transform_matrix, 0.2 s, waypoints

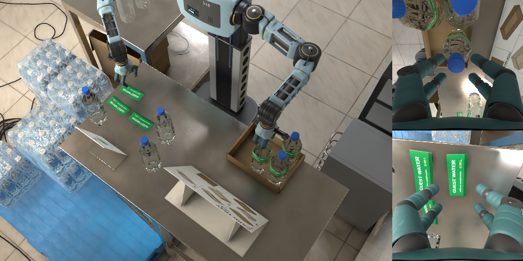R 442 -214 123, 0 0 -100, -100 -6 0, 56, tips 19 -36 131, 19 36 132, -19 36 131, -19 -36 131. L 422 526 286, -1 0 -100, 100 -1 -1, 39, tips 19 28 131, 19 -28 131, -19 -28 131, -19 27 131. Base. Camera 1164 836 1840, -35 -31 -88, -59 80 -5
right matrix: 0.063 -0.998 -0.004 0.442 -0.998 -0.063 -0.001 -0.214 0.001 0.004 -1.000 0.123; gripper: 0.056; thumb: 0.019 -0.036 0.131; index: 0.019 0.036 0.132; middle: -0.019 0.036 0.131; ring: -0.019 -0.036 0.131
left matrix: 0.009 1.000 -0.010 0.422 1.000 -0.009 -0.004 0.526 -0.004 -0.010 -1.000 0.286; gripper: 0.039; thumb: 0.019 0.028 0.131; index: 0.019 -0.028 0.131; middle: -0.019 -0.028 0.131; ring: -0.019 0.027 0.131
base: 0.000 0.000 0.000

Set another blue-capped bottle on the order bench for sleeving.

right matrix: 0.063 -0.998 -0.004 0.442 -0.998 -0.063 0.000 -0.214 0.000 0.004 -1.000 0.123
left matrix: 0.009 1.000 -0.012 0.427 1.000 -0.009 -0.003 0.508 -0.004 -0.012 -1.000 0.314; gripper: 0.043; thumb: 0.019 0.030 0.131; index: 0.019 -0.030 0.131; middle: -0.019 -0.030 0.131; ring: -0.019 0.030 0.131
